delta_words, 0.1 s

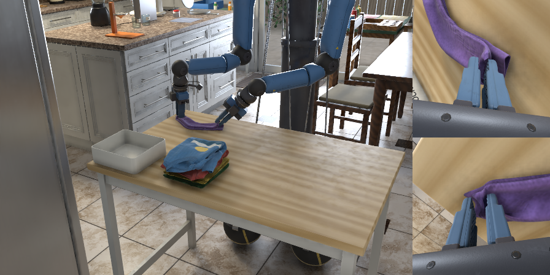R -142 706 1838, -6 99 12, 40 14 -91, 17. L 34 692 1696, -69 71 14, 69 71 -14, 10. Base. Camera 1505, -1 41 91, 100 3 0

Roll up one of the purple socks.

R down 1 away 3 tipaway 0 open 3 L left 2 up 2 open 10 B500500500
